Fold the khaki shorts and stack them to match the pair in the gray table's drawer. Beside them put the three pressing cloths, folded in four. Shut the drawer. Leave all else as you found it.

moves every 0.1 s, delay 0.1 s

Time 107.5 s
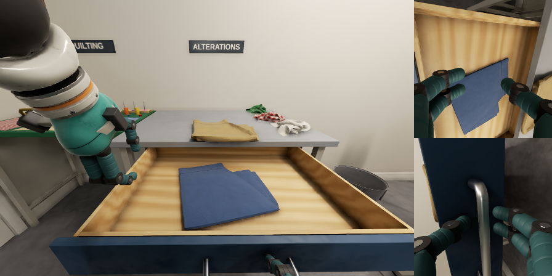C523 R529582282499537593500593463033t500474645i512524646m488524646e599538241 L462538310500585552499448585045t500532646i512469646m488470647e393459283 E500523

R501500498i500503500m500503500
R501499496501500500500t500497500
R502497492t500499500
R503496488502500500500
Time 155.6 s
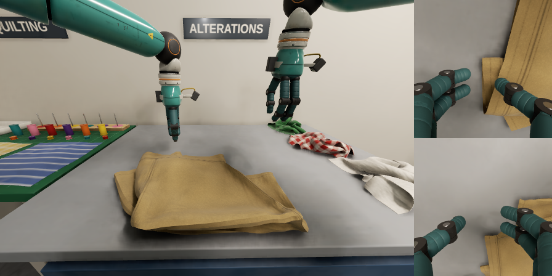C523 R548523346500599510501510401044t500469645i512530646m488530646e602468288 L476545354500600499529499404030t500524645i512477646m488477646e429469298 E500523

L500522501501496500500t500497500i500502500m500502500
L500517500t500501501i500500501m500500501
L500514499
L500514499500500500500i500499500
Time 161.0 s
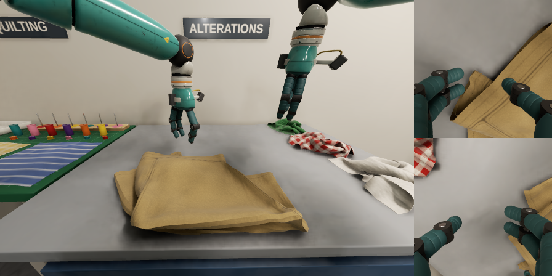C523 R556521346500599510451509413054t500464645i512535646m488535646e607468285 L485543354500600500573500432048t500533645i512468646m488468647e437469299 E500523

R506499500500511501500 L518501494500483500500
R506499500500511501500 L518501494500483500500
R506499501500511501500 L518501494500483500500
R506499501500511501500 L518501493500484500500
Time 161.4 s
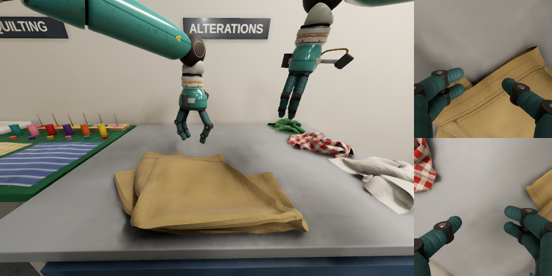C523 R558521346500599510437508423054t500464645i512535646m488535646e608468284 L493543351500600500588500453048t500533645i512468646m488468647e442469299 E500523

R506499500500511502500 L518500494500484499500
R506499500500511502500 L518501494500483499500
R505499500500511501500e502496499 L518501494500483500500
R506499500499511501500 L518501494500483500500e514497499
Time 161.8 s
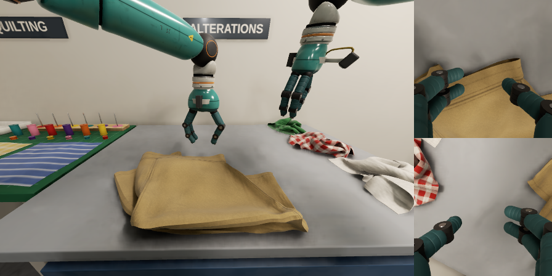C523 R561520346499599510425507434054t500464645i512535646m488535646e609468283 L501543348500600500597500476048t500533645i512468646m488468647e448469299 E500523

R506498500500511501500 L516502494500484500500
R506499500500511501500 L515503494501487500500
R506500500500511501500 L511508495501491500500
R506499500500511501500 L506512497500495500500
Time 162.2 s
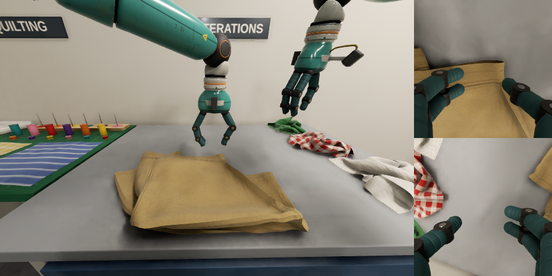C523 R563520346500599510415505448054t500464645i512535646m488535646e610467282 L508544346500600500600500498048t500533645i512468646m488468647e452469299 E500523

R506499500500511501500 L503515497
R506499501500511501500 L503516497
R506498501500512501500 L502516498
R506498500500512501500 L502516498
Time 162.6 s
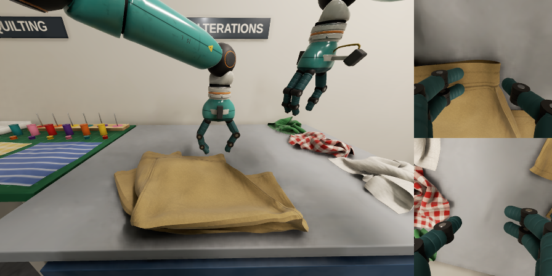C523 R566519346500599510407504463054t500464645i512535646m488535646e611467281 L509551345500600500600500501048t500533645i512468646m488468647e454473298 E500523

R506499500500511502500 L502516497
R505500500500510501500 L502515497
R503500500500506501500 L501509499
hold
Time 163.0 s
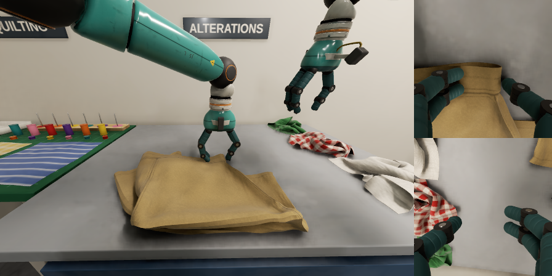C523 R568519346500599510402502479054t500464645i512535646m488535646e613467281 L510556344500600500600500501049t500533645i512468646m488467646e456476298 E500523

hold
hold
L501505499500500501500
L501504499500500503500
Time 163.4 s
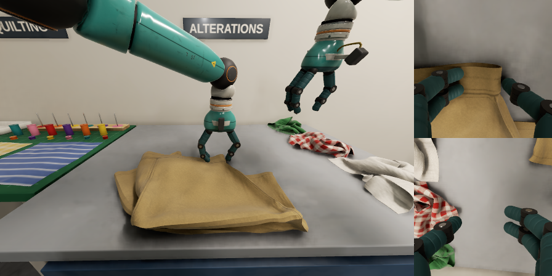C523 R568519346500599510402502479054t500464645i512535646m488535646e613467281 L510556344499600500600501501048t500533645i512468646m488468646e457476297 E500523

L501504499500500504500
L501503499500500504500t500498500i500502500m500503501
L501503499500500503500t500494499i500505499m500504500
Lt500488497i500509498m500509499
